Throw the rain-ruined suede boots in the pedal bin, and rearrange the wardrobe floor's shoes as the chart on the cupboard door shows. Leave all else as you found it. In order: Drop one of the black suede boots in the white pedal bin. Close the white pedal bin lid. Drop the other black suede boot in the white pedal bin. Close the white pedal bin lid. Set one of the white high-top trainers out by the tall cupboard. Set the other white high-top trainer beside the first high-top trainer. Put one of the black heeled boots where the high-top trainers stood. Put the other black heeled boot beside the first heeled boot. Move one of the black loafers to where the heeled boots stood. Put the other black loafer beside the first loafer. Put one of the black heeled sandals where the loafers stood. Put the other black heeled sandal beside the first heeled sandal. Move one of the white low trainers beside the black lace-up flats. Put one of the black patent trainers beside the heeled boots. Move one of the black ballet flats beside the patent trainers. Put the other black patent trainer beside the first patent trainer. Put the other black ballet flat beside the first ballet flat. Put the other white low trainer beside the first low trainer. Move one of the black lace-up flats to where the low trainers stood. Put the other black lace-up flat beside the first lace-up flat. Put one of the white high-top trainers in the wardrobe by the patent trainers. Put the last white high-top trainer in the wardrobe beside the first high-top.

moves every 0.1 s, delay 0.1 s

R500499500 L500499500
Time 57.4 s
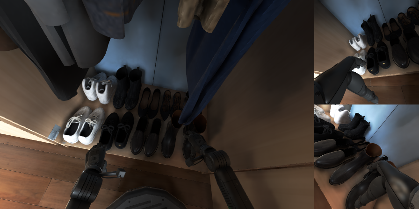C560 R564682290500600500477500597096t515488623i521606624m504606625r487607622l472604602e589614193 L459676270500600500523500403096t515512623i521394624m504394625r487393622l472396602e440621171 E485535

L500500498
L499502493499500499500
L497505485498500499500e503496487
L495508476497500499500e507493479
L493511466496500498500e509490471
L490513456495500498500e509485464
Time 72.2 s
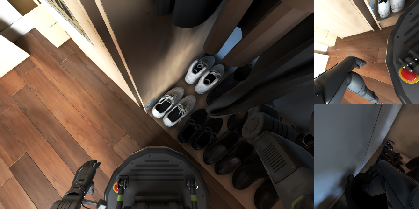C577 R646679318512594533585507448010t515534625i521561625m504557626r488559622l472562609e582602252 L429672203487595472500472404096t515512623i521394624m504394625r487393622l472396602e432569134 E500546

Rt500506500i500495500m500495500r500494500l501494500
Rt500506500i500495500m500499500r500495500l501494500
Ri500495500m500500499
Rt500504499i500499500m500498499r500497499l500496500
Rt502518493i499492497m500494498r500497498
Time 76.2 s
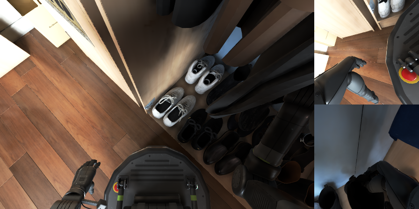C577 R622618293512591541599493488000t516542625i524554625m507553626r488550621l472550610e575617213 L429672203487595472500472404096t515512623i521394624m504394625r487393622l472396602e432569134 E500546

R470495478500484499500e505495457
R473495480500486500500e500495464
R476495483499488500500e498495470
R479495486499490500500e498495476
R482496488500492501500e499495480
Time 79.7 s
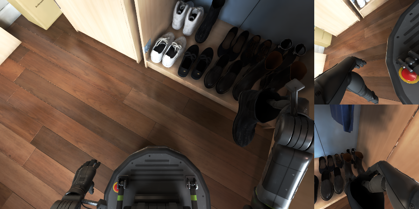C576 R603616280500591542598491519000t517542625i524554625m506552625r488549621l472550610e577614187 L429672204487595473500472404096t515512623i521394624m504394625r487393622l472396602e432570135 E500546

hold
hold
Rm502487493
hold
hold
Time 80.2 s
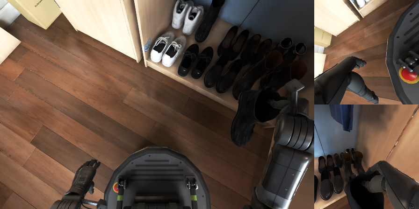C577 R603617280500591542598491519000t517542625i522554625m507552625r488549621l472550610e576614185 L429672204487595472500472404096t515512623i521394624m504394625r487393622l472396602e432569134 E500546

Rt503539477m497484490
hold
hold
R491498504502497500500m501486491
R482499508504494499500
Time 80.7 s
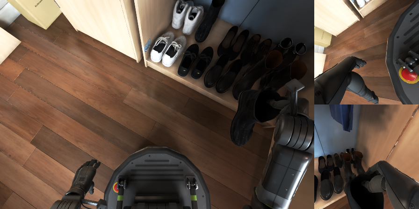C577 R603617280500591542598491519000t517542625i522554625m503551625r488548620l472550610e576614185 L429672204487595472500472404096t515512623i521394624m504394625r487393622l472396602e432569134 E500546

R476500510505492499500e502497492
R471499511506491499500m503487492e506495491
R465499513507489499500e506495491
R459499513508487499500e500497491
R455499512509485500500r500500501e495498490
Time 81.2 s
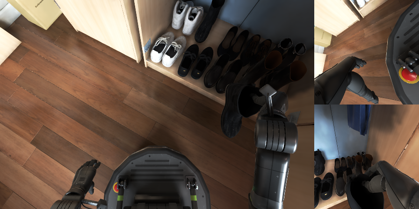C577 R587617287494586551593486535000t516542625i522554625m501551624r488548620l472550610e576612182 L429673204487595472500472404096t515512623i521394624m504394625r487393622l472396602e432570134 E500546

R453498510509485501500e492498489
R451497507509485502500e492497489
R450496504509485503500e499496490
R450496500508486504500t504539477r500499500e503496491
R451495497508486504500e507496493
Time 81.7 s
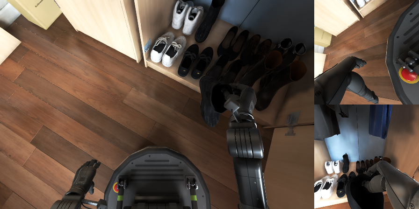C577 R561616291477576561581480555000t516542625i522554625m501551624r488548621l472550610e573611177 L429673204487595472500472404096t515512623i521394624m504394625r487393622l472396602e432570134 E500546

R452494495508486504500e505496493
R454494494507486505500e500497493
R460494493506488505500e497497493
R467494493505490504500e497497494
R473494494504492504500e498498496
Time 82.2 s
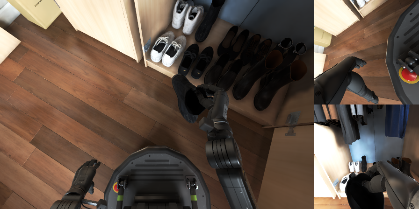C577 R536613288457566562568477570000t516542625i522554625m502551624r488548621l472550610e574609173 L429672203487595472500472404096t515512623i521394624m504394625r487393622l472396602e432569134 E500546

R478495495503494503500e499499497
R487497496502496502500t503539477i497479490r500498499
hold
hold
hold
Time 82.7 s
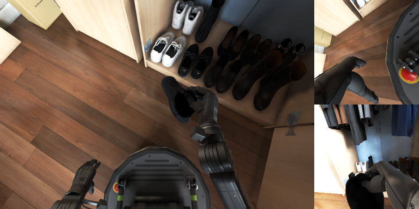C577 R528612287450562561563477574000t516542625i521555625m502550624r488547621l472550610e573609171 L429673204487595472500472404096t515512623i521394624m504394625r487393622l472396602e432570134 E500546

hold
hold
R501499501
Rt502539476m504487492
hold
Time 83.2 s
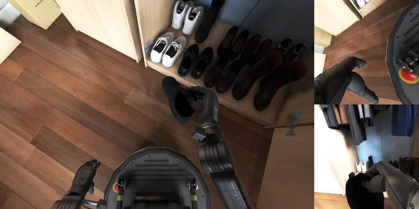C577 R529612287450562561563477574000t516542625i521555625m502550624r488547621l472550610e573609172 L429672204487595472500472404096t515512623i521394624m504394625r487393622l472396602e432570134 E500546

hold
E500492
E500468
E500436
E500406
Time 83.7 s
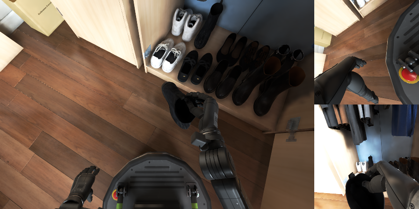C573 R529613286450562561563477574000t515541624i521554625m502550624r488547621l472550610e573610170 L429673202487595472500472404096t515512623i521394624m504394625r487393622l472396602e432570133 E500542

Ri498479489r500499500 E500391
E500396
E500421
hold
hold
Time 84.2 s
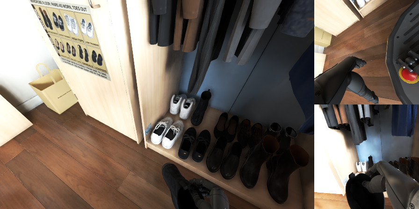C544 R529623278450562561563477574000t515541624i521554625m502550624r487547621l472550610e573619162 L429683194487595472500472404096t515512623i521394624m504394625r487393622l472396602e432580125 E500513

hold
hold
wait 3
E500505
E500518
Rt501540476m503486492 E500530
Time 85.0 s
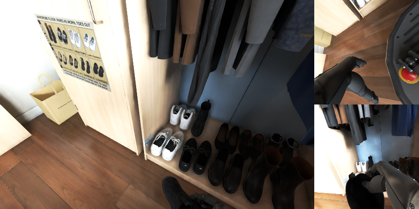C542 R529624277450562561563477574000t515541624i521554625m502550624r487547621l472550610e573620162 L429683194487595472500472404096t515512623i521394624m504394625r487393622l472396602e432581124 E500511

E500529
Rm502487492
Rm501489494
Rm500490495
Rm498491496
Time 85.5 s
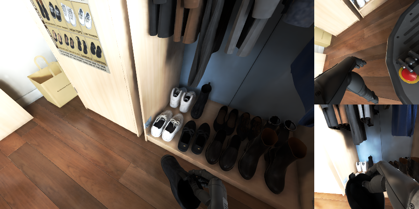C548 R529621279450562561563477574000t515541624i521554625m507551624r487548621l472550610e573617163 L429681195487595472500472404096t515512623i521394624m504394625r487393622l472396602e432578126 E500518

Rm496492496r501497499
Rm498490495
Rm499488494r501496498
Rm500487493 B499500500
B495498500
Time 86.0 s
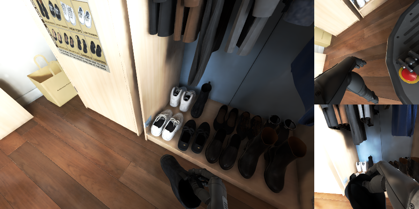C549 R529621279450562561563477574000t514541624i521554625m504552625r487549622l472550610e573617163 L429681195487595472500472404096t515512623i521394624m504394625r487393622l472396602e432578126 E500518

Rt503540476i499480490m504485491r501497499 B489497500
B483495500
B477493501
Ri500481491m502487493 B473492501
B468490501
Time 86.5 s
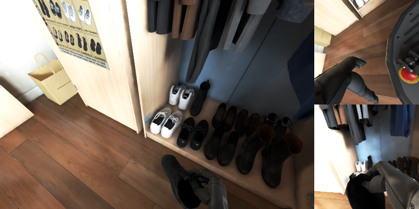C549 R529621279451562561563477574000t514541624i519554625m503551624r488549622l472550610e573617163 L429681195487595472500472404096t515512623i521394624m504394625r487393622l472396602e432578125 E500518

B463489500
Ri499480490m500488493 B458488501
B454487501
Ri499479490m502487493 B449485501
Ri498479489m504485491 B446484501
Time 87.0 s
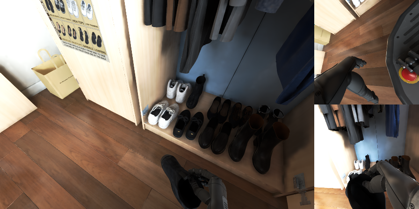C549 R529621279450562561563477574000t514541624i521554625m501551624r488549622l472550610e573617163 L429681195487595472500472404096t515512623i521394624m504394625r487393622l472396602e432578125 E500518

B443483501
Ri500480490m504486492 B439482501
Ri499480490m502487493 B436481501
B433480501
B432479501
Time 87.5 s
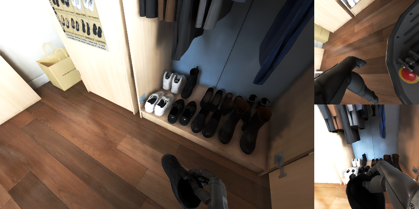C549 R529621279450562561563477574000t514541624i519554625m503551624r488548622l472550610e573617163 L429681195487595472500472404096t515512623i521394624m504394625r487393622l472396602e432578125 E500518

B431479502
B429479502
B427479501
B427478501
B427478502
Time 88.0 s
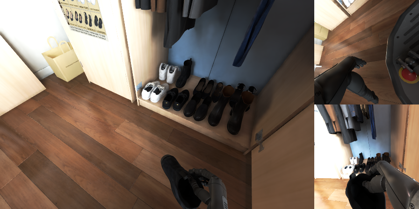C549 R529621279450562561563477574000t514541624i520554625m504551625r488549622l472550610e573617163 L429681195487595472500472404096t515512623i521394624m504394625r487393622l472396602e432578126 E500518

B429479502
B430479501
B431479501
B431480501
B434481501
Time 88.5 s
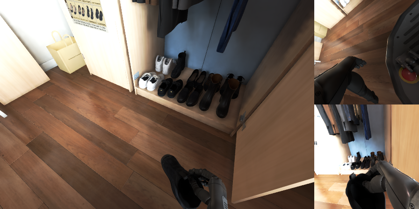C549 R529621279450562561563477574000t514541624i520554625m504551625r488549622l472550610e573617163 L429681195487595472500472404096t515512623i521394624m504394625r487393622l472396602e432578126 E500518

B436481501
B439482501
B444483501
B447484501
B451485501
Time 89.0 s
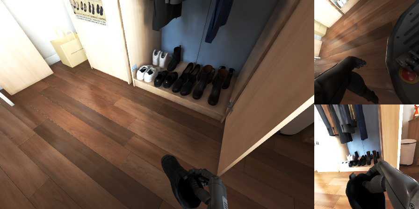C549 R529621279450561561563476574000t514541624i520554625m504551625r488548622l472550610e573617164 L429681196487595473500472404096t515512623i521394624m504394625r487393622l472396602e432578126 E500518

B455487501
B459488501
Rt504540476m501488493 B464489501
B470491501
B475493501
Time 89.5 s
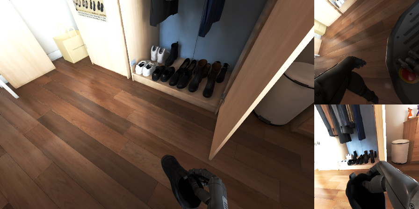C549 R529621279450561561563477574000t514541624i520554625m504551625r488549622l472550610e573617164 L429681196487595473500472404096t515512623i521394624m504394625r487393622l472396602e432578126 E500518

Rm500489494 B480494500
B485495500
B490497500
hold
B500496499
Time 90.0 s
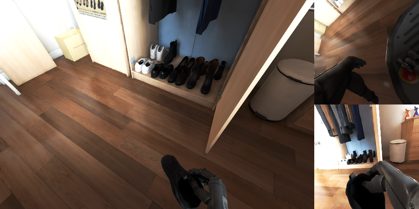C549 R529621279450561561563477574000t514541624i520554625m504552625r488548622l472550610e573617164 L429681196487595473500472404096t515512623i521394624m504394625r487393622l472396602e432578126 E500518

B501490497
B501482495
B502473492
B502465490
B503459488
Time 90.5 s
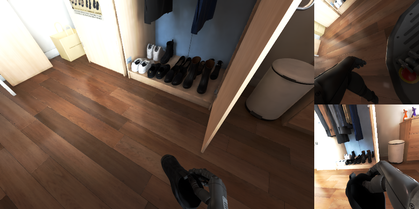C549 R529621279451562561563476574000t514541624i520554625m504552625r488548622l472550610e574617163 L429681195488595473500472404096t515512623i521394624m504394625r487393622l472396602e433578126 E500518

B503453486
B504447485
B504440483
B504436482
B504434480
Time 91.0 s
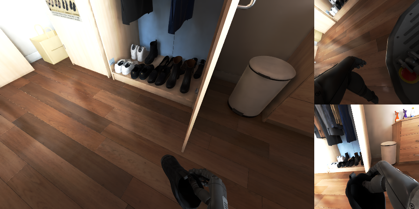C549 R529621279451562561563477574000t514541624i520554625m504552625r488548622l472550610e574617163 L429681195488595472500472404096t515512623i521394624m504394625r487393622l472396602e432578126 E500518

B504431480
B504429479
B504427479
B504428479
B504428479
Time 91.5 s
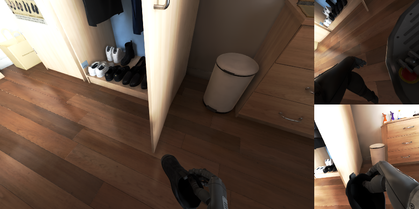C549 R529621279450562561563477574000t514541624i520554625m504552625r488548622l472550610e573617163 L429681195487595472500472404096t515512623i521394624m504394625r487393622l472396602e432578126 E500518

B504431480
B504435481
B504438482
B503442483
B503447485
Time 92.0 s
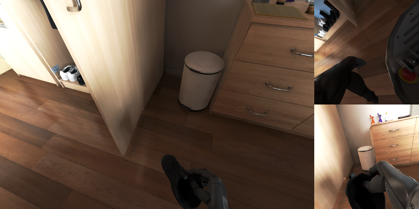C549 R529621279450562561563477574000t514541624i520554625m504552625r488548622l472550610e573617163 L429681195487595472500472404096t515512623i521394624m504394625r487393622l472396602e432578126 E500518

B503453486
B503461488
B502468490
B502475493
B502483495
